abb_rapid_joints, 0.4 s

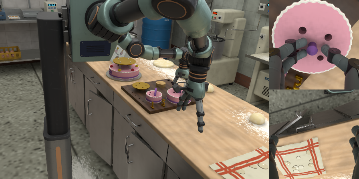R joints -27 118 131 -89 51 137, 360 -360 266, 0 0 -100, 0 100 0, 126, tips 0 -75 146, 12 74 147, -12 74 147. L joints 43 -1 45 -1 -87 133, 629 225 85, 1 0 -100, 67 -74 0, 24, tips 0 21 145, 12 -20 147, -12 -20 147. Torso joints 928. Base. Camera -87 -1061 727, 28 87 -41, 96 -28 6
T_ROB_R: MoveAbsJ [-27.4,118.3,130.7,-88.7,51.4,137.3], vmax, fine, tool0;
T_ROB_R: g_MoveTo 126.1;
T_ROB_R: Set_thumb [0.0,-74.9,145.6];
T_ROB_R: Set_index [11.5,73.6,146.7];
T_ROB_R: Set_middle [-11.5,73.7,146.7];
T_ROB_L: MoveAbsJ [42.8,-1.3,45.1,-1.1,-87.3,132.8], vmax, fine, tool0;
T_ROB_L: g_MoveTo 24.1;
T_ROB_L: Set_thumb [0.0,21.2,145.3];
T_ROB_L: Set_index [11.5,-20.1,146.6];
T_ROB_L: Set_middle [-11.5,-20.1,146.6];
Set_torso [927.9];
Set_base [0.0,0.0,0.0];

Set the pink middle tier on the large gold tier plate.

T_ROB_L: MoveAbsJ [42.6,-1.3,45.4,-1.1,-87.4,132.8], vmax, fine, tool0;
T_ROB_L: g_MoveTo 15.0;
T_ROB_L: Set_thumb [0.0,16.2,145.3];
T_ROB_L: Set_index [11.5,-15.1,146.6];
T_ROB_L: Set_middle [-11.5,-15.1,146.6];
Set_base [0.0,-0.1,0.0];
